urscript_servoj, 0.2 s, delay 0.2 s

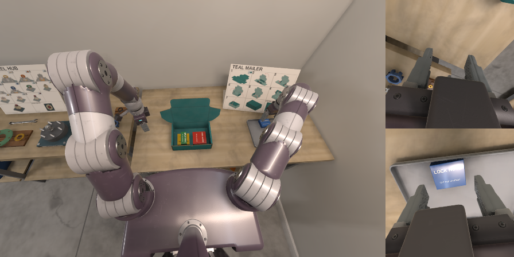R joints 38 76 -6 61 0 48 -43, 492 -526 930, 2 0 -100, 9 -100 1, 80. L joints 6 30 12 110 0 29 -78, 426 226 1031, -1 0 -100, -95 -31 1, 56. Torso joints 821. Base. Camera 10 -6 1680, 50 -3 -87, -6 -100 0
servoj([0.6655, 1.3199, -0.1039, 1.0684, 0.0084, 0.8399, -0.7577]) # right
rq_move(39) # right
servoj([0.1054, 0.5151, 0.2133, 1.9226, -0.0010, 0.4990, -1.3578]) # left
rq_move(103) # left
set_torso([0.821])
set_base([0.000, 0.000, 0.0000])

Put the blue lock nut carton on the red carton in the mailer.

servoj([0.6619, 1.3748, -0.1071, 1.0135, 0.0017, 0.8516, -0.7498]) # right
servoj([0.1046, 0.5155, 0.2130, 1.9217, -0.0015, 0.5001, -1.3565]) # left
set_base([0.000, 0.000, -0.0001])
